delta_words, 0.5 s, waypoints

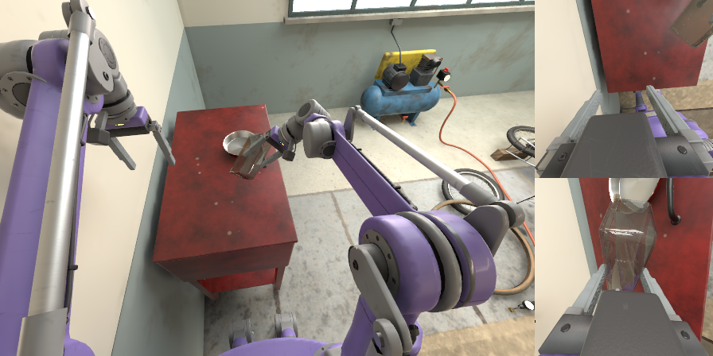R -41 533 484, -67 74 6, 73 68 -11, 58. L -274 386 340, 0 100 0, 99 0 15, 80. Camera 676, 0 80 60, 100 0 0

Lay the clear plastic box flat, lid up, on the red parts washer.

R right 13 down 39 near 37 tipnear 7 ccw 11 tipleft 26 close 40 L right 0 tipaway 0
